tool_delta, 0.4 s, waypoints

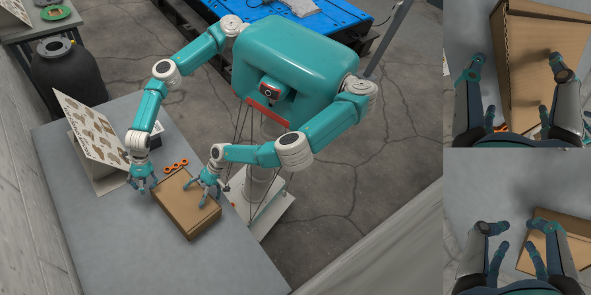R -254 980 529, -3 95 -30, 99 7 12, 41, tips 0 -26 123, 29 0 123, 0 29 123, -29 0 123. L -31 1030 538, -35 89 -30, -1 -32 -95, 126, tips 0 71 123, 70 0 124, 0 -70 124, -69 0 124. Base. Camera 1953, 4 80 60, 100 -5 0

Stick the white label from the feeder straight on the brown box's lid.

R582488465504497478487t500508498i488500497m500489497r512500497 L500500500t500501500i503500499m500497499r497500499 B500500500
